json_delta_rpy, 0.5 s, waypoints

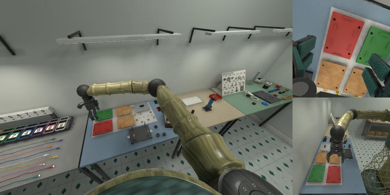R 765 194 219, 0 0 -100, 100 -2 0, 97. Base. Camera 131 -28 830, 73 -25 -64, -32 -95 0

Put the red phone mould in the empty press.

{"arm": {"position": {"x": 2.7, "y": -3.8, "z": -167.4}, "rotation": {"roll": 0.1, "pitch": -0.1, "yaw": -0.5}}}
